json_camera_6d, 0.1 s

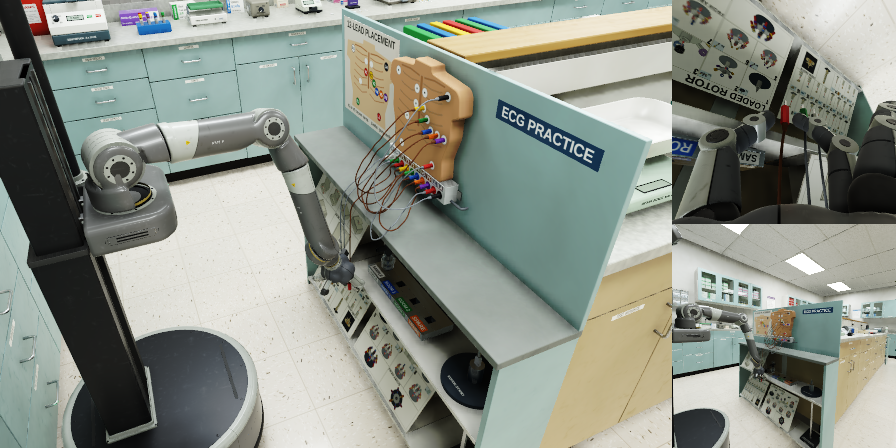R 45 206 1718, 31 48 82, -82 -29 49, 23, tips 0 -24 176, 30 121 160, 0 22 178, -30 125 156. Base. Camera 1580, -2 -83 -56
{"arm": {"position": [0.045, 0.206, 1.718], "rotation": [-0.473, 0.826, -0.306, -0.823, -0.290, 0.488], "gripper": 0.023, "thumb": [0.000, -0.024, 0.176], "index": [0.030, 0.121, 0.160], "middle": [0.000, 0.022, 0.178], "ring": [-0.030, 0.125, 0.156]}, "base": [0.000, 0.000, 0.000]}

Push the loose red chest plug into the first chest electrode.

{"arm": {"position": [0.045, 0.206, 1.718], "rotation": [-0.471, 0.830, -0.299, -0.823, -0.291, 0.487], "gripper": 0.016, "thumb": [0.000, -0.019, 0.176], "index": [0.030, 0.125, 0.157], "middle": [0.000, 0.017, 0.178], "ring": [-0.030, 0.125, 0.156]}, "base": [0.000, 0.000, 0.000]}
